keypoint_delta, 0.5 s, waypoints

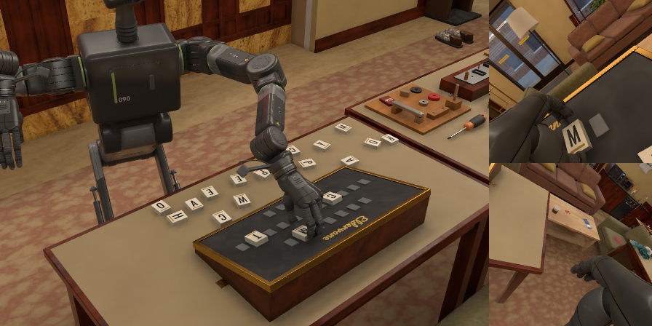R -570 780 1231, 0 100 0, 22 1 -97, 96, tips 15 -12 123, 21 106 124, 4 106 125, -13 107 122, -28 104 102. L 143 894 1059, 17 96 -21, -60 27 75, 40, tips 15 -18 124, 24 -73 126, 7 -73 125, -10 -43 56, -22 -42 51. Base. Camera 996, 0 55 83, 100 0 0

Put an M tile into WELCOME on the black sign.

R501500499499500500499501500 L500499500496500505502498498t500502500i500497500m500497500r500501501l500500500 B500500500
